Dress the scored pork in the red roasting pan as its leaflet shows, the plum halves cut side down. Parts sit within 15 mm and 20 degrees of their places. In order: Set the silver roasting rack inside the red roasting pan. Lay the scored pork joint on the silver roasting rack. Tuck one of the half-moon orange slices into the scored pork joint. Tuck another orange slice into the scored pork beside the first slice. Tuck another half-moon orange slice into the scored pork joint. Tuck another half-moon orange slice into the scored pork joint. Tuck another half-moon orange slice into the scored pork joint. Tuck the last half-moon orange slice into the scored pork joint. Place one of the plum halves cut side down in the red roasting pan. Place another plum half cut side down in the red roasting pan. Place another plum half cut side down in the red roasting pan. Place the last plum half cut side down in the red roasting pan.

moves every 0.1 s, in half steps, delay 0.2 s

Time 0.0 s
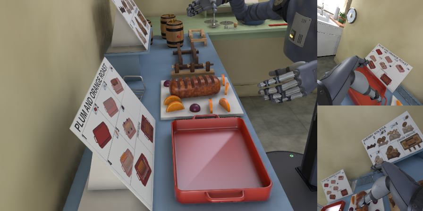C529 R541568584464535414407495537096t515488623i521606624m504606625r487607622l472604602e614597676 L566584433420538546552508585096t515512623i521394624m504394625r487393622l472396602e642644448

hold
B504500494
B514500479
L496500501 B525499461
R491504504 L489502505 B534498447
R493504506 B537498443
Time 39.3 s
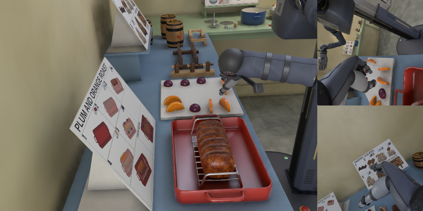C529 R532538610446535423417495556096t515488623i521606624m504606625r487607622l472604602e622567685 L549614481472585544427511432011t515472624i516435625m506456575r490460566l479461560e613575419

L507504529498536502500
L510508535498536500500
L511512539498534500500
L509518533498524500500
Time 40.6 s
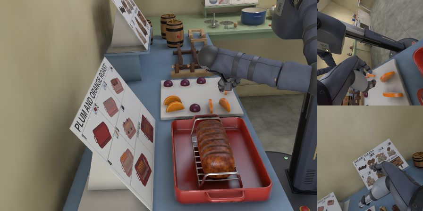C529 R532538610446535423417495556096t515488623i521606624m504606625r487607622l472604602e622567685 L553619493491586549406508468011t515472624i516435625m506456575r490460566l479461560e599582425

L497520505
L497534507
L497542507
L499542504
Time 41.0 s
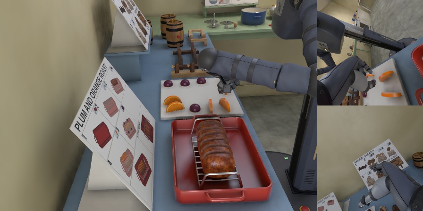C529 R532538610446535423417495556096t515488623i521606624m504606625r487607622l472604602e622567685 L552622494491586550406508468011t515472624i516435625m506456575r490460566l479461560e599584426

L498534502
L500524500
L500518500
L500510500
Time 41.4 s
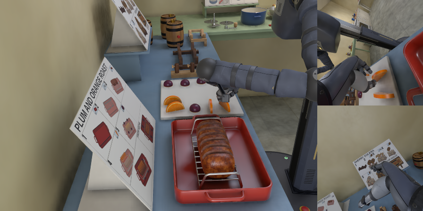C529 R532538610446535423417495556096t515488623i521606624m504606625r487607622l472604602e622567685 L552631495491586550406508468011t515472624i516435625m506456575r490460566l479461560e599588429

hold
L500500500
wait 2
Lt500494500i500505500
hold
Li500505500
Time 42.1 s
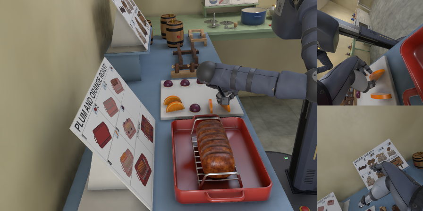C529 R532538610446535423417495556096t515488623i521606624m504606625r487607622l472604602e622567685 L552632495491586550406508468010t515471624i516436625m506456575r490460566l479461560e599588429

Lt500495500i501505500
Li501505500
Lt500496500i501505500
Lt500495500i500504500
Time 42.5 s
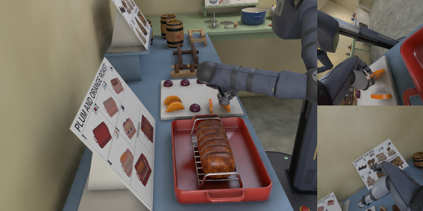C529 R532538610446535423417495556096t515488623i521606624m504606625r487607622l472604602e622567685 L552632495491586550406508468001t515465624i516442626m506456575r490460566l479461560e599588429

Lt500496499i500504499m500500499r500500499l500500499
Lt501493497i501508497m500500497r500500497l501500497
hold
L500494500t501491497i502510497m500500497r500500497
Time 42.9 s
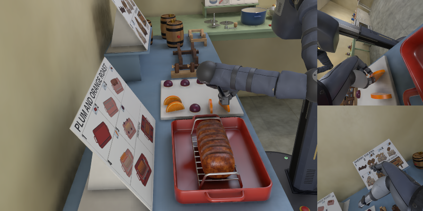C529 R532538610446535423417495556096t515488623i521606624m504606625r487607622l472604602e622567685 L552632495491586550406508468000t515463625i516444626m506456574r490460566l479461559e599588429

L500482500i501509498m500500497r500500497l501500497
L499464496m500500497
L498448490
L493442471500492500500m500500497r500500497l500499498
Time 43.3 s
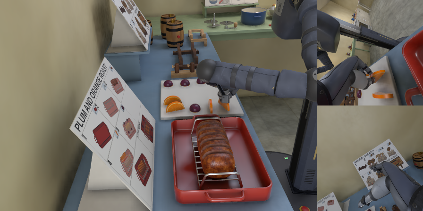C529 R532538610446535423417495556096t515488623i521606624m504606625r487607622l472604602e622567685 L552630495491586549406508468000t515463624i516445626m506456570r490460562l479461556e599588429

L487444441502482500500
L485454423502474500500
L486466419500468500500m500500497r500499498l500499499
L485474423500464500500
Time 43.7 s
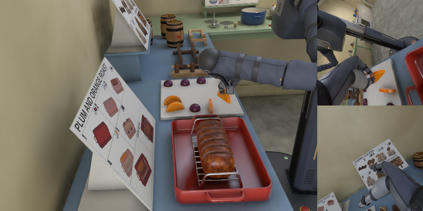C529 R532538610446535423417495556096t515488623i521606624m504606625r487607622l472604602e622567685 L549617484485586549410508457000t515463624i516445626m506456567r490460559l479460553e603576421

L483478426500464500500
L483482424500464500500r499499499
L483484424500464500500
L485484421500462500500
